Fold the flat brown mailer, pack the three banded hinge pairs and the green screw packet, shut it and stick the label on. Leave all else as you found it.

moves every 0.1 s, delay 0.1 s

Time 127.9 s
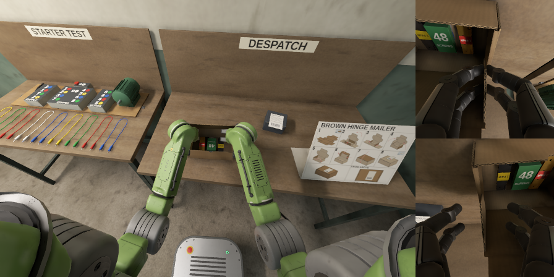C552 R530651368505579561400498509072t518456647i518544647m482544647r482456647e545623258 L477655374501579561400502499000t519506645i518494645m482494646r482506645e456631266

R523472481491497496500
R539478490485493493500e504484522
R540478503483487491500e504483539
R528470513486479490500e504476544 Le500501499
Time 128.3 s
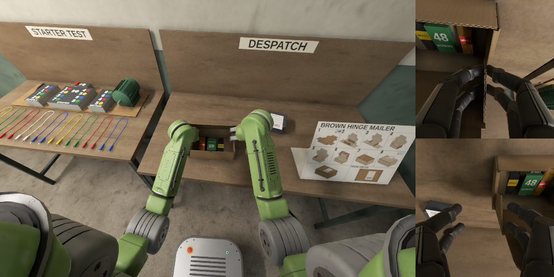C552 R539641363506586551400505504072t518456647i518544647m482544647r482456647e546618260 L477655374501579561400502499000t519506645i518494645m482494646r482506645e456631266

R515464519489474490500
R507460520492472491500
R502462520493472491500
R497465519494472491500
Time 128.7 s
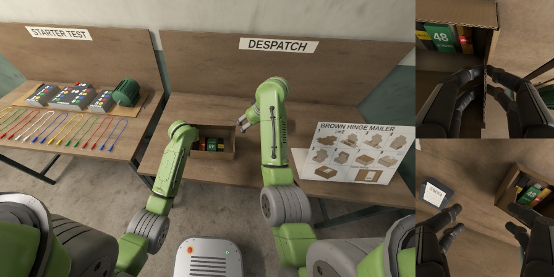C552 R547626370503593537409517462072t518456647i518544647m482544647r482456646e547607277 L477655374501579561400502499000t519506645i518494645m482494646r482506645e456631266

R488471517494472491500
R475479515495472492500
R462487513496472492500
R453495510497473493500
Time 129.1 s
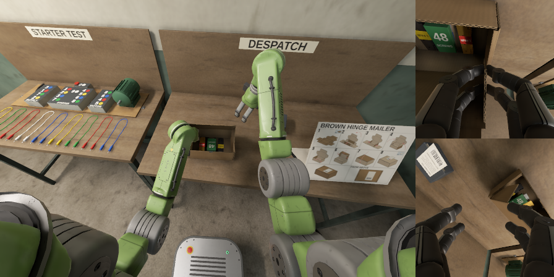C552 R540616378501596529435523427072t518456647i518544647m482544647r482456646e545594291 L477655374501579561400502499000t519506645i518494645m482494646r482506645e456631266

R448500508497475494500
R447502507497476494500
R446501506497476494500 L500498500500500500500
R447502506497477494500 L500497501499500500500t500471481m499543462r499459467
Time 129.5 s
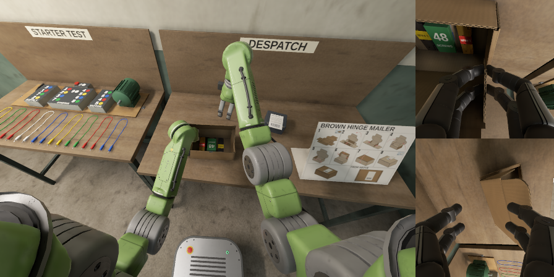C552 R518616381501597524469523408072t518456647i518544647m482544647r482456646e536590298 L477655374501579561400502499000t519506645i518494645m482494646r482506645e456631265

R449503504498480495500 L500495501497500500500
R451505500499487497500 L500495502497500500500
R457506497500493499500 L500495502497500500500
R465506496 L501495501497500500500
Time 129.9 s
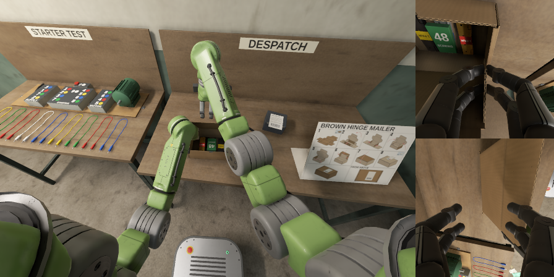C552 R498618383502598521494521402072t518456647i518544647m482544647r482456646e524585303 L477654374501582557400501499000t519506645i518494645m482494646r482506645e457630268

R477504496 L501496501
L501497500499499500500
R499499498 L500497499
L500498499501500500500
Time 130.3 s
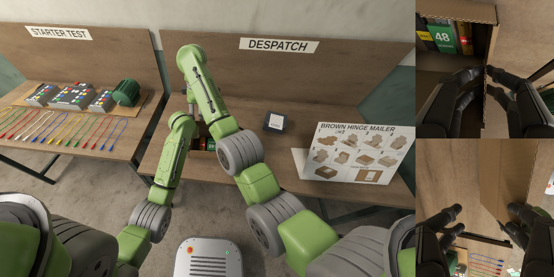C552 R488620382502598521496521402072t518456647i518544647m482544647r482456646e519585303 L477653375500584554400501499000t519506645i518494645m482494646r482506645e458628271

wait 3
Lt500477486i499533477m499536473r499467477
L501498499t500492496i500513494m500514493r500487494
Lt500501500i500500501m500499500r500500501
Rm500501499 Lt500501500i500499500r500501500
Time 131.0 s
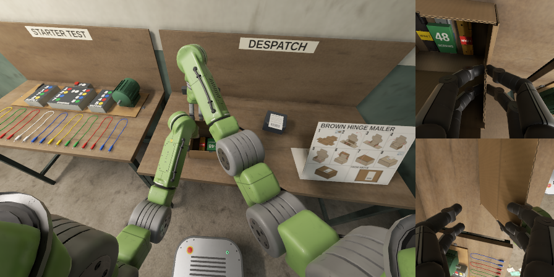C552 R488620382501598521496521402072t518456647i518544647m482544647r482456646e519585303 L477653375501584554400501499000t519507645i518494646m482493646r482506646e457628271

Lt500501500i500498500m500499500r500501500
L501499499t500501499i500498499m500499499r500502499
Rm500502500 Lt500505499i500493499m500494499r500506499
Lt500513500i500488500m500487499r500514499
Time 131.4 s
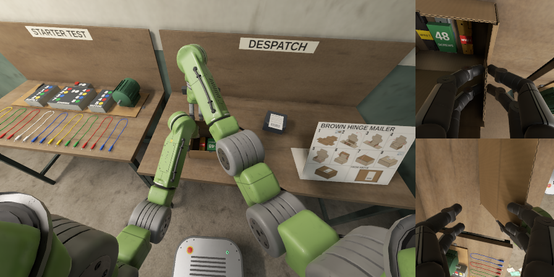C552 R488620382501598521496521402072t518456647i518544647m482544646r482456646e519585303 L477653375501584555400502499003t519510646i518491646m482490646r482509646e458628271

Lt500521500i500483501m500483500r500518500
Lt499524500i500481501m500481501r500520501
Lt500519501i500480501m500481501r500519501
Lt500510501i500484501m500485501r500515501
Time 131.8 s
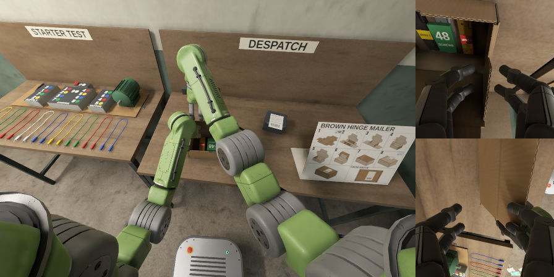C552 R488620382501598521496521402072t518456647i518544647m482544646r482456646e519585303 L477653375501584555400502499045t518534646i518473646m482473646r482528646e457628271

Rm500501501 Lt500503501i500490500
hold
hold
hold
hold
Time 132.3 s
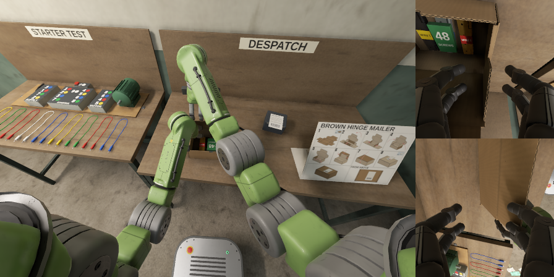C552 R488619382501598521496521402072t518456647i518544647m482545647r482456646e519585303 L477653375501584555400502499063t518540647i518461647m482461647r482540647e457628271

hold
L500497498
L500489493
Rm500500499 L499480486
L492474480498501501500
L482474479495501502500
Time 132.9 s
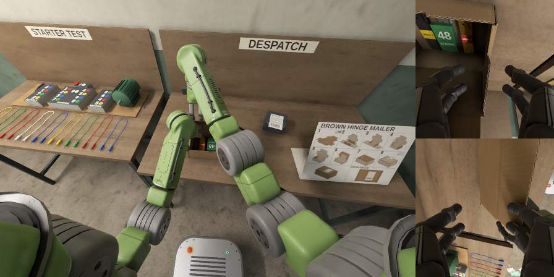C552 R488620382501598521496521402072t518456647i518544647m482545647r482456646e519585303 L476649372501584555400502499063t518540647i518460647m482461647r482540647e457627270

L466486485491502502500
L456502493487502499500
L464515502485498488500
Rm500500501 L478521508484494477500
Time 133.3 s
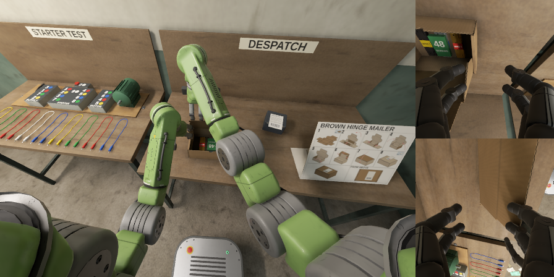C552 R488619382501598521496521402072t518456647i518544647m482544646r482456646e519585304 L464644366501590544400501502063t518540647i518460647m482461647r482540647e454623271

L488525509486492472500
L494525508488491470500
L500527505492490469500
L504528502496489469500
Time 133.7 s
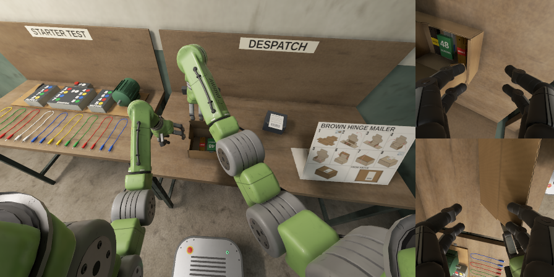C552 R488620382501598521496521402072t518456647i518544647m482544647r482456646e519585303 L458654369533590527408537487063t518540647i518460647m482461647r482540647e446619279

L508531499499488469500
L510531499501488470500
L510528499501489473500
Rm500501499 L509523499501491478500
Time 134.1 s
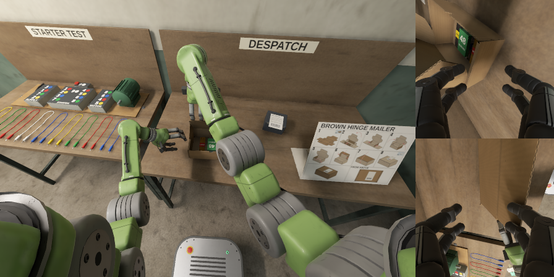C552 R488619382501598521496521402072t518456647i518544647m482544647r482456646e519585303 L461666371565569532437573472063t518540647i518460647m482461647r482540647e442625276

L506514498501495487500
hold
hold
hold
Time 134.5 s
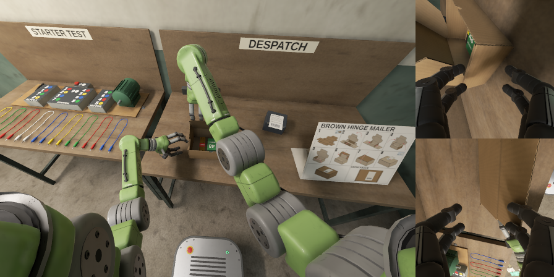C552 R488620382501598521496521402072t518456647i518544647m482544646r482456646e519585303 L464672371576553538457584468063t518540647i518460647m482461647r482540647e441629274

hold
L502500499
L503500499
Rm500500501
L502499499
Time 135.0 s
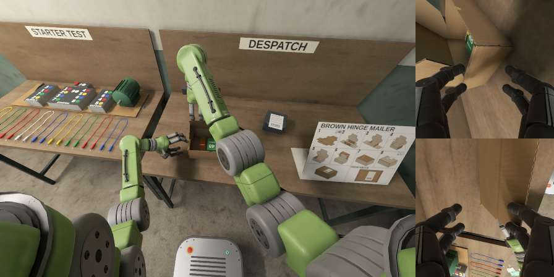C552 R488620382501598521496521402072t518456647i518544647m482544646r482456646e519585303 L464672371575553538456584469063t518540647i518460647m482461647r482540647e441629274

hold
hold
R502500500500501500500 L508501500
R503500501500502501500 L514503501500501499500
